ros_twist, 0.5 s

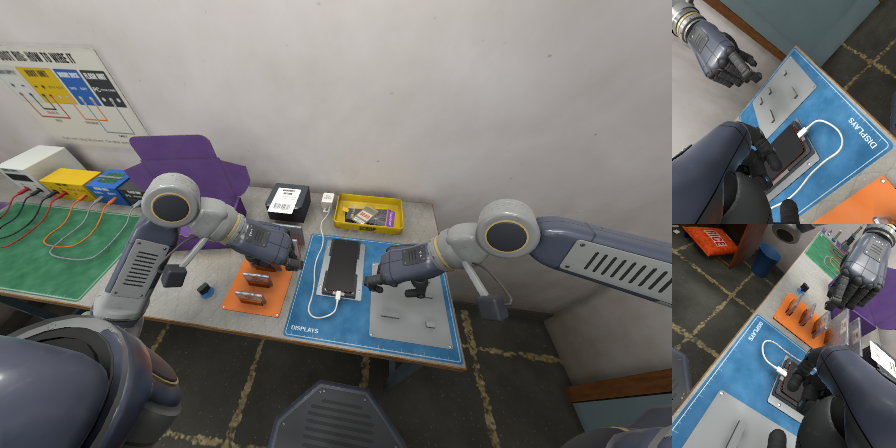R 330 -73 118, 0 0 -100, 0 100 0, 25, tips 17 19 106, 17 75 108, 7 43 74, -10 40 66, -21 39 60. L 349 172 128, 20 0 -98, 0 100 0, 18, tips 17 -24 107, 17 -70 108, 7 -43 75, -9 -40 66, -22 -39 60. Base. Camera 111 12 554, 66 10 -74, 15 -99 0

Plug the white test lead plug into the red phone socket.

finished: true
